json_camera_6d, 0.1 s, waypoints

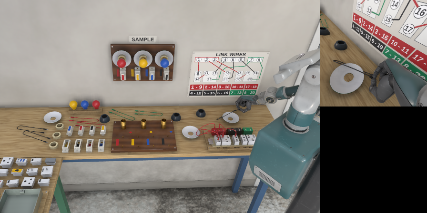R 467 24 1656, -33 77 55, -50 -64 59, 0, tips 18 39 105, 19 53 107, 7 44 63, -10 42 56, -22 41 51. Base. Camera 1916, 3 -78 -63
{"arm": {"position": [0.467, 0.024, 1.656], "rotation": [-0.804, 0.079, -0.590, -0.495, -0.639, 0.589], "gripper": 0.000, "thumb": [0.018, 0.039, 0.105], "index": [0.019, 0.053, 0.107], "middle": [0.007, 0.044, 0.063], "ring": [-0.010, 0.042, 0.056], "little": [-0.022, 0.041, 0.051]}, "base": [0.000, 0.000, 0.000]}

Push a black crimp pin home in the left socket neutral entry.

{"arm": {"position": [0.467, 0.024, 1.657], "rotation": [-0.809, 0.078, -0.582, -0.491, -0.635, 0.596], "gripper": 0.000, "thumb": [0.022, 0.062, 0.088], "index": [0.025, 0.030, 0.089], "middle": [0.007, 0.045, 0.063], "ring": [-0.011, 0.042, 0.056], "little": [-0.021, 0.041, 0.051]}, "base": [0.000, 0.000, 0.001]}
